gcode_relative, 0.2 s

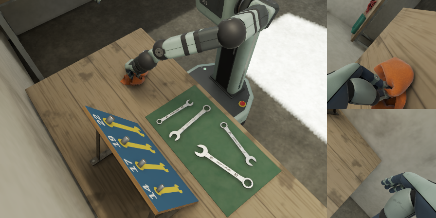R 487 -222 229, 0 0 -100, 100 0 0, 81, tips 13 -10 103, 18 89 104, 3 90 105, -11 90 102. L 549 37 23, 1 0 -100, -20 98 0, 0, tips 10 -37 104, 18 -40 105, 3 -44 108, -10 -39 102. Base. Camera 846 706 918, -28 -45 -85, -81 58 -4

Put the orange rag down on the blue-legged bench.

T2 M100 (thumb) -4.6 16.0 18.4
T2 M100 (index) 2.8 -19.8 14.2
T2 M100 (middle) -0.4 -2.0 -1.4
T2 M100 (ring) 1.0 2.9 -2.0
